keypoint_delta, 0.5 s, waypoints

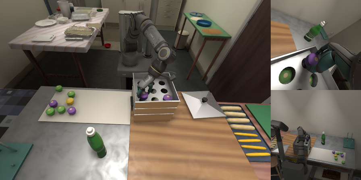R 61 467 408, 0 100 0, -88 0 -48, 27, tips 13 11 104, 12 65 105, 5 37 54. Base. Camera 1554, 3 73 68, 100 -4 0

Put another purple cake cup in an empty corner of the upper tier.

R500526500488500493512500507t500508499i500493499m500500500 B500500500
